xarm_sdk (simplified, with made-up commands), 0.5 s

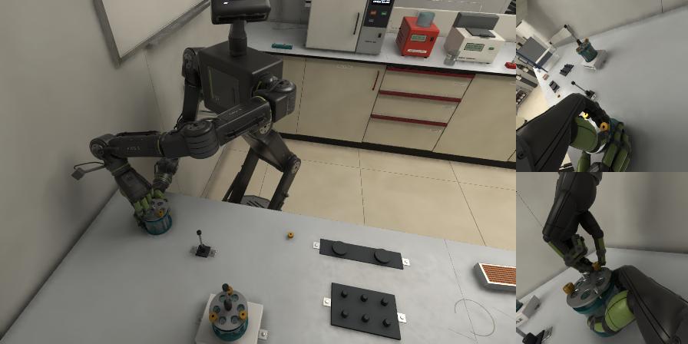R 515 86 37, 30 88 -36, 95 -28 13, 72, tips 15 10 125, 21 103 125, 4 90 126, -13 93 122, -27 93 108. L 551 69 101, 0 -1 -100, 6 -100 1, 11, tips 15 -34 124, 23 -61 125, 6 -60 124, -10 -41 64, -21 -39 58. Base. Camera 726 740 824, -54 -49 -69, -68 73 1
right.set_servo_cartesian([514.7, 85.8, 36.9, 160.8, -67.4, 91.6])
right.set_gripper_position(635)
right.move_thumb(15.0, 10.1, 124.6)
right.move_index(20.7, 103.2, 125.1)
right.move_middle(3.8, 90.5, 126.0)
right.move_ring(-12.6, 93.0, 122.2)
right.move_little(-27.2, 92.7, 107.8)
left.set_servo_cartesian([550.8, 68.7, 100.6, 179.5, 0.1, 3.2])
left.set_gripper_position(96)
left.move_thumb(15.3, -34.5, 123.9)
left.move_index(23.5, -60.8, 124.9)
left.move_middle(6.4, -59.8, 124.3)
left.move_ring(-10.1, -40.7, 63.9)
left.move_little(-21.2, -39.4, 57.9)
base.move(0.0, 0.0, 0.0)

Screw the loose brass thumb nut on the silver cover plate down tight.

right.set_servo_cartesian([514.7, 85.3, 36.6, 160.5, -67.1, 91.8])
right.set_gripper_position(503)
right.move_thumb(14.8, 35.3, 121.7)
right.move_index(22.2, 91.8, 128.3)
right.move_middle(3.0, 81.2, 124.4)
right.move_ring(-12.3, 89.1, 122.7)
right.move_little(-27.1, 92.8, 107.7)
left.set_servo_cartesian([552.9, 69.4, 101.7, 179.7, -0.6, -42.0])
left.set_gripper_position(0)
left.move_thumb(16.9, -47.6, 119.6)
left.move_index(22.5, -54.8, 122.9)
left.move_middle(5.5, -54.8, 122.2)
left.move_ring(-10.1, -40.8, 59.4)
left.move_little(-21.0, -40.2, 54.4)
base.move(-0.1, 0.1, 0.0)
